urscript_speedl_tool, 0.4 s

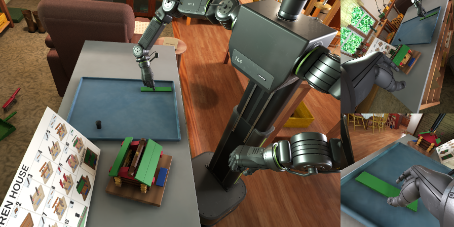R -4 824 989, 34 94 3, 11 -1 -99, 27, tips 12 12 104, 13 66 105, 6 37 62, -8 34 56, -18 33 50. L 250 535 319, -3 100 -3, 85 1 -53, 17, tips 12 -18 104, 12 -60 105, 6 -36 62, -8 -34 55, -18 -33 50. Base. Camera 861, 8 72 69, 99 -11 0

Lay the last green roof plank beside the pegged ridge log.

speedl(in_tool([-0.006, -0.001, 0.021, 0.00, 0.00, 0.02]), a=5) # right
rq_move(169) # right
set_thumb([0.000, 0.000, 0.000]) # right
set_index([0.000, 0.000, 0.000]) # right
set_middle([0.000, 0.000, 0.000]) # right
set_ring([0.000, 0.000, 0.000]) # right
set_little([0.000, 0.000, 0.000]) # right
speedl(in_tool([0.000, 0.000, 0.000, 0.00, 0.00, 0.00]), a=5) # left
rq_move(201) # left
set_thumb([0.000, 0.000, 0.000]) # left
set_index([0.000, 0.000, 0.000]) # left
set_middle([0.000, 0.000, 0.000]) # left
set_ring([0.000, 0.000, 0.000]) # left
set_little([0.000, 0.000, 0.000]) # left
set_base([0.000, 0.000, 0.000])
